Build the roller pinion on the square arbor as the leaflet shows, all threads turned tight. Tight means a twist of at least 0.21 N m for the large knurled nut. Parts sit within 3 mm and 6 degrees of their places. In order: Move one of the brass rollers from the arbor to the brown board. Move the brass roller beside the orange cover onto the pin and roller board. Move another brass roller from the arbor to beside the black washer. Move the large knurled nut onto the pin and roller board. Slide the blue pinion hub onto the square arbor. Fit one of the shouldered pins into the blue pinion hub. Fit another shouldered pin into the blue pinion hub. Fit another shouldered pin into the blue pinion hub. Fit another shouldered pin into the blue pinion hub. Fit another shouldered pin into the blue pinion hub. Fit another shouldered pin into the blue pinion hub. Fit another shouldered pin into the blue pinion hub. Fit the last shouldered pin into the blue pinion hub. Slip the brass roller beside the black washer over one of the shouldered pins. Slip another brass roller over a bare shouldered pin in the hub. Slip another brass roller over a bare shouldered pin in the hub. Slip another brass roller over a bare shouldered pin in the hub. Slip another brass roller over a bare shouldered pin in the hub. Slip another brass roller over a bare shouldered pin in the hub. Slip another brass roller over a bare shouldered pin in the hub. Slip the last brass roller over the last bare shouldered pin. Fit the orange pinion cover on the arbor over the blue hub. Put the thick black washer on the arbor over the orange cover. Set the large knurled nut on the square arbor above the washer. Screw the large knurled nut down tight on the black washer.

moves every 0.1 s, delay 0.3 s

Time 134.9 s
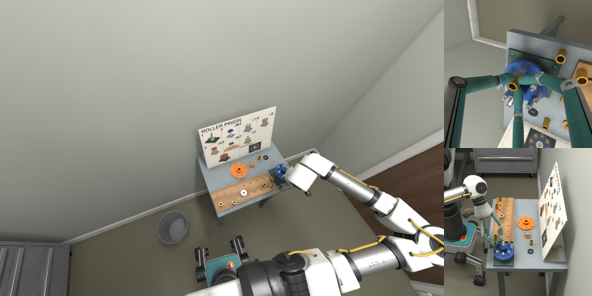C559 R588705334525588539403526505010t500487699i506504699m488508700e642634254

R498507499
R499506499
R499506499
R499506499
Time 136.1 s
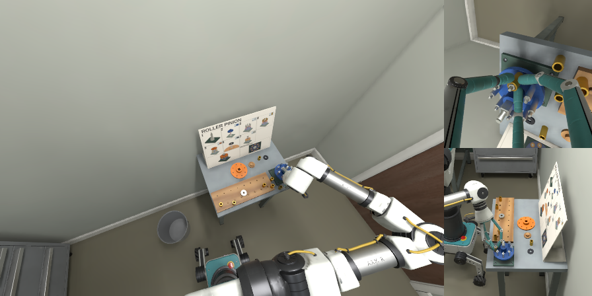C559 R588712334525588539403526505010t500487699i506504699m488508700e642636255

R499497500i501501500m499500500
R499496500t500499500i502501500m499501500
R498490500499498500500t500498500i502501500m498501500
R497483499498495499500t500497500i503502500m497501500
R495479500496489499500t500495500i508505501m496501500
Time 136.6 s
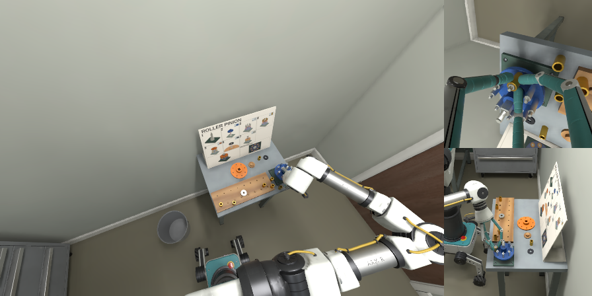C559 R588712334525588539403526505013t500485700i506504699m486509700e642636255

R492480500494483499500t500497500i508504501m499500500
R489484501492479499500t500499500
R486488502492478499500
R485491502491477499500i501501500
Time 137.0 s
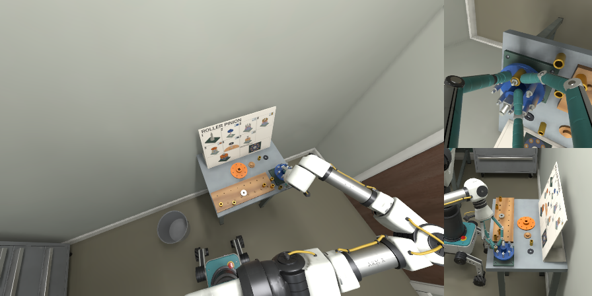C559 R587707334523589538404526497023t500481700i513508699m483510700e642633254

R485493503492477499500
R485494503492477499500
R485495503492477499500
R485496502491478499500e500537519
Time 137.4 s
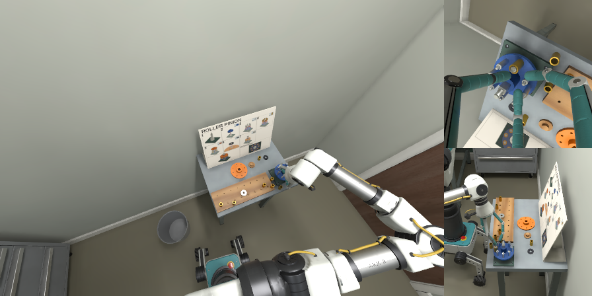C559 R583704334515593535408526471026t500481700i516509700m483510700e642636255

R486497502491478499500
R486498503491478499500e492564531
R485500504492477499500e488559531
R485501503492477499500e487541527
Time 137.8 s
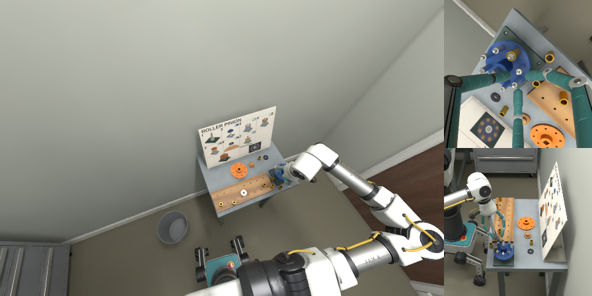C559 R578703335508595529419523447026t500481700i516510700m483510700e642646261

R485504502492477498500e488527523
R487507503491478498500e490516520
R489508503492478498500e492508515
R490510502492478499500e494504512
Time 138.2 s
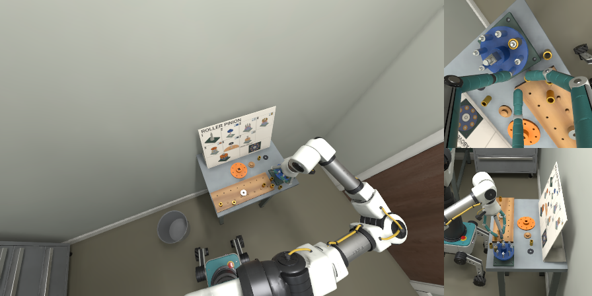C559 R573704336502598521435517426026t500481700i516510700m483510700e637664271

R492512501492477499500e495502509
R494515501491477499500e495505509
R495517501491478499500
R497519501493481499500e496503506
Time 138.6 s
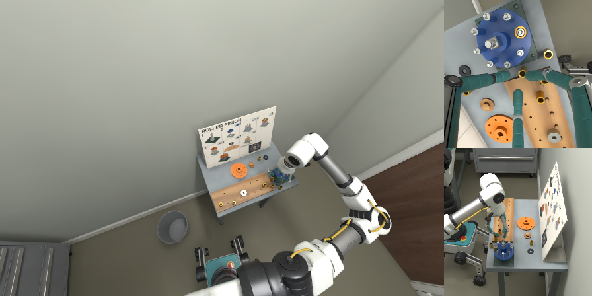C559 R570707336500599512456511411026t500481700i516510700m483510700e634667276

R497518500495485499500e499500502
R499513500497490499500
hold
hold
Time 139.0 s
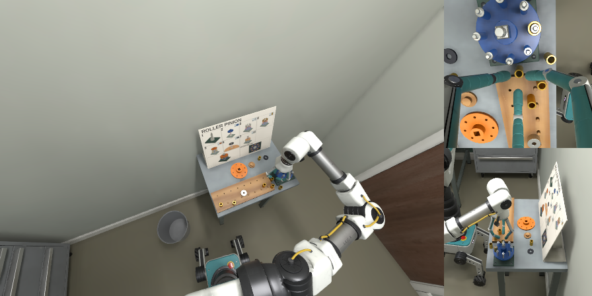C559 R569713336500600502478502402026t500481700i516510700m483510700e633668279

hold
hold
R499505498
R499512498
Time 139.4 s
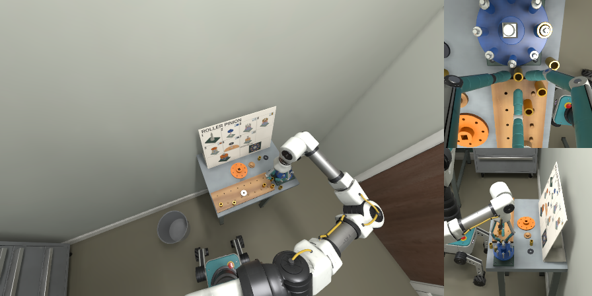C559 R569716336500600500485500401026t500481700i516510700m483510700e632668279

R499517498
R498517499
R499512499
hold
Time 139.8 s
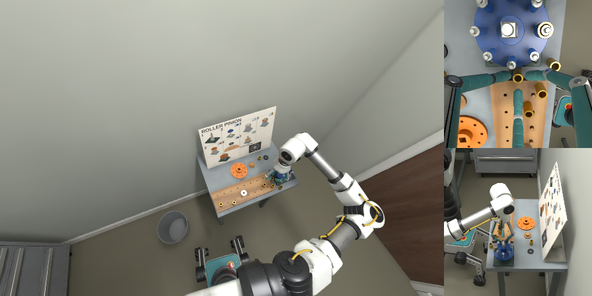C559 R569719336500600500485500401026t500481700i516510700m483510700e633668278

hold
hold
hold
Rt500506500i495497500m505497500
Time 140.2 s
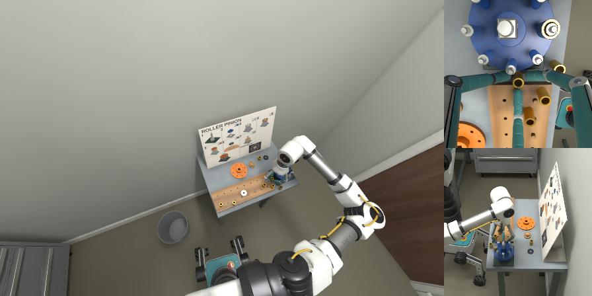C559 R569722336500600500485500401026t500481700i516510700m483510700e633669278

hold
Rt500506500i495497500m505497500
Rt500506500i495497500m505497500
Rt500501499i499499499m502499499
Rt500505498i493496497m507496497
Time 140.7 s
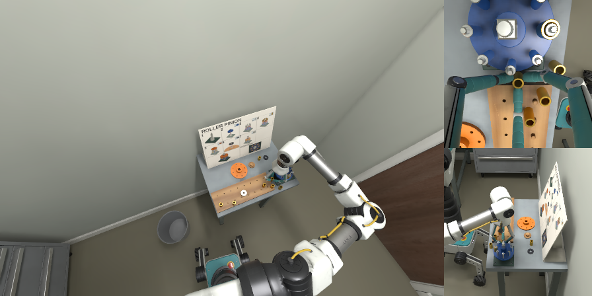C559 R569722336500600500485500401016t500486700i512507700m488507700e633669278

Rt500509496i488493494m512493494
Rt500512496i485491494m515491494
R499493499500502500500
R499484499500506500500
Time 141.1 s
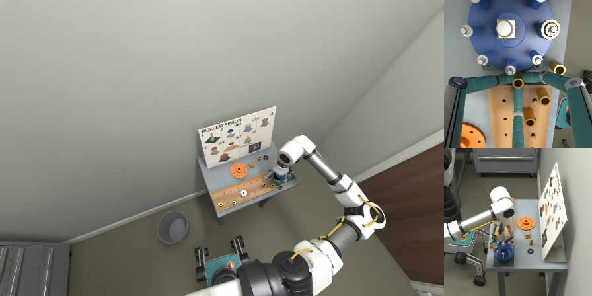C559 R569722336500600500485500401013t500487699i511507699m489507700e633669278

R499473500500514500500i487492495
R499465500500525500500
R500461502500535500500e498489507
R502462503500540500500e498487507
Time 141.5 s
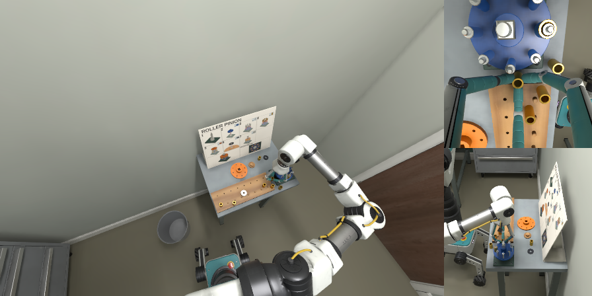C559 R569719336500600500479500402012t500488699i510507699m490507699e633668278

R504465505500542500500e499483506
R505467507500543500500e499484506
R507470511500543500500e499485505
R509472514500543500500e497485507
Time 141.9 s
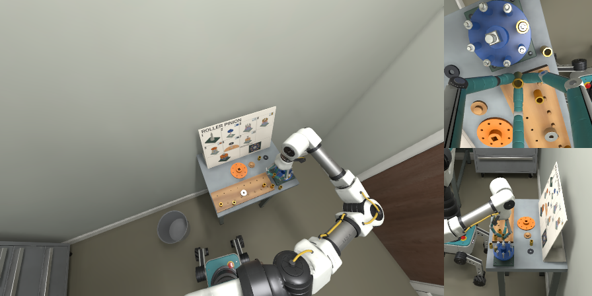C559 R570707337500600500442500418012t500488699i510507699m490507699e632665282

R512477519500543500500e497487506
R515482524500543499500i488491495m513491495e496490508
R514492523500537499500e497492506
R510505517501528499500e500495501
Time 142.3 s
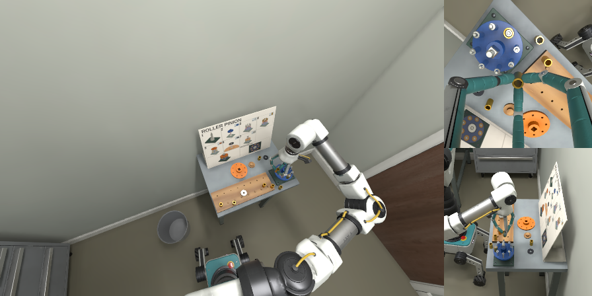C559 R573698342500600500411500454012t500488699i510507699m490507699e631660284

R505511509501517500500
R502509503
hold
hold
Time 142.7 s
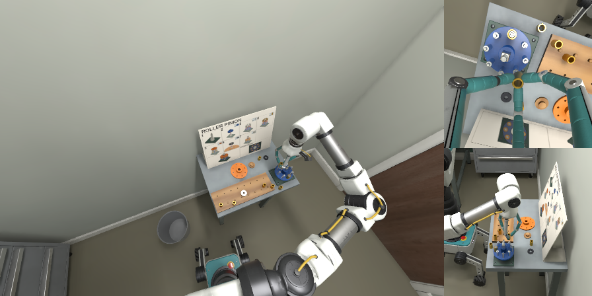C559 R577698348500600500401500488012t500488699i511506699m490507699e630658285

Rm512490494
hold
hold
hold
